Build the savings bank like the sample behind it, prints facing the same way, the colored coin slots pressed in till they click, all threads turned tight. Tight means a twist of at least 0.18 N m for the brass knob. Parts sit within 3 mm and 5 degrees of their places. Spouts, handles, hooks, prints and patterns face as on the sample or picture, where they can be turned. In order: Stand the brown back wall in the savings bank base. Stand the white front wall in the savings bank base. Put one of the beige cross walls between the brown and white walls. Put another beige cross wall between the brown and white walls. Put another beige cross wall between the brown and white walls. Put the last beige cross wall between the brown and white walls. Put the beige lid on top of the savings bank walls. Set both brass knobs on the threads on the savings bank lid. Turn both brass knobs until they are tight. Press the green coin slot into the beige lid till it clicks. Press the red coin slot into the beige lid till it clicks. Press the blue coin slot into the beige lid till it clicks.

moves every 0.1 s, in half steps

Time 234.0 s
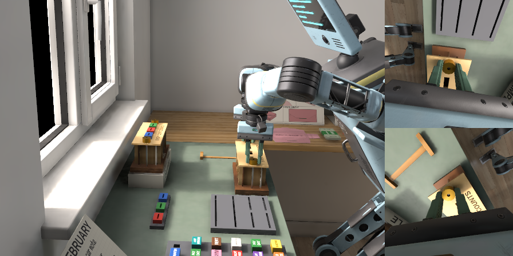C516 R554635659501600501591500458027e575585734 L549634603500600500401500515026e564553533

R500500500500544500500 L500500500500548500500e500500500
R500500500500586500500 L500500500500594500500
R502500498500602502500e500496500 L502500500500608500500
R502500498500604502500 L502500500500608500500
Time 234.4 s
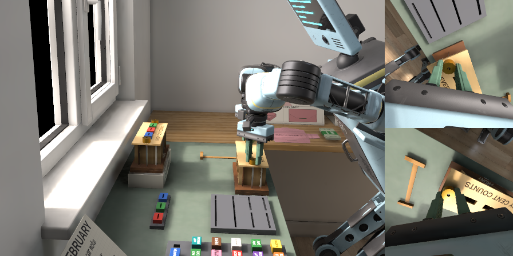C516 R554635659500600500550500414027e575585734 L549634603500600500430499572026e564555532

R502500498500604500500 L500500500500610500500
R501500496500602500500 L500500500500610500500e497514495
R501500496500602500500 L500500500500612500500
R501500496500602502500 L500500502500612500500
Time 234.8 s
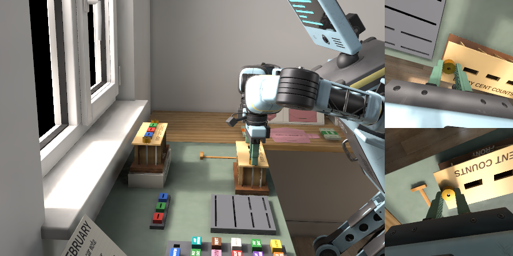C516 R554635660501600500476501403027e575585734 L549634603500600501506499600026e563559530

R501500496500604502500e498496498 L502500502500610500500
R501500494500604500500 L502498502500610500500e498508500
R501500494500602500500 L500498502500612500500
R499500494500604500500 L500498502500612500500
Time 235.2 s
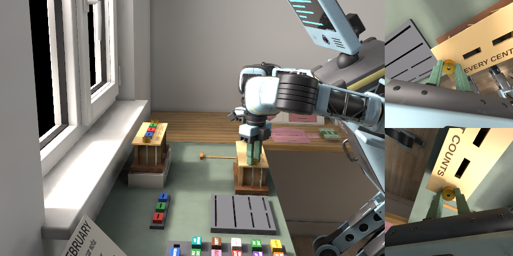C516 R554635660501600501415501447027e575584734 L549634603500600500577500564026e562562529

R499500494498604502500 L500498502500612500500e498508500
R499500494498604502500 L501498504500612500500
R497500495500606502500 L502498502500614500500
R497500495500600502500 L502498502500606500500
